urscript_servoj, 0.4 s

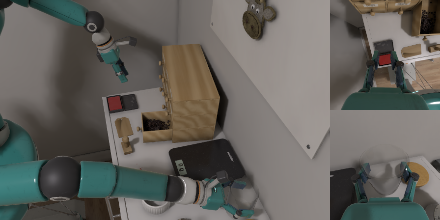R joints 10 65 63 16 -26 147, 834 -322 56, 93 -19 -31, -20 -98 0, 77. L joints -1 25 96 -23 42 0, 574 230 144, 33 -8 -94, -22 -98 0, 30. Torso joints 479. Camera 497 -694 828, 18 70 -69, 97 -25 0
servoj([0.1765, 1.1337, 1.0978, 0.2803, -0.4467, 2.5630]) # right
rq_move(51) # right
servoj([-0.0214, 0.4352, 1.6754, -0.3998, 0.7268, -0.0023]) # left
rq_move(176) # left
set_torso([0.479])

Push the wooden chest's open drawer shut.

servoj([0.1762, 1.1333, 1.0981, 0.2815, -0.4465, 2.5612]) # right
rq_move(0) # right
servoj([-0.1482, 0.4822, 1.7116, -0.4966, 0.7011, 0.2387]) # left
